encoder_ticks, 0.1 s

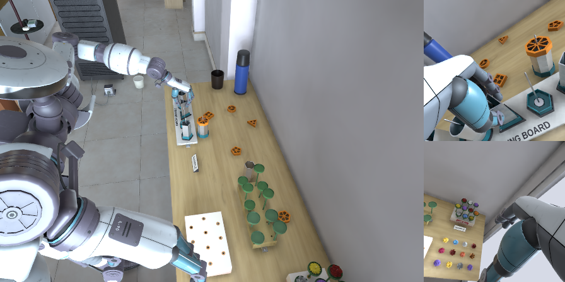R joints 120 90 -43 121 -87 113 -137, 406 -500 1447, 0 0 -100, 96 -27 0, 119, tips 21 -14 152, 30 130 154, 6 130 155. L joints 127 106 -122 122 62 -42 27, 503 551 948, 3 -2 -100, -100 -1 -3, 20, tips 22 -33 153, 34 -72 155, 8 -74 153. Torso joints 499. Base. Camera 473 -688 1931, 10 68 -72, 99 -15 0
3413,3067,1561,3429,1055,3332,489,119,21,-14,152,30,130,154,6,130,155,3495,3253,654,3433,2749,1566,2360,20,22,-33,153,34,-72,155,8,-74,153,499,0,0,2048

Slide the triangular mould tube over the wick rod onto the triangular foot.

3413,3066,1562,3429,1055,3333,489,119,21,-14,152,30,130,154,6,130,155,3495,3252,653,3431,2748,1568,2361,5,23,-44,151,33,-65,152,8,-71,152,499,0,0,2048
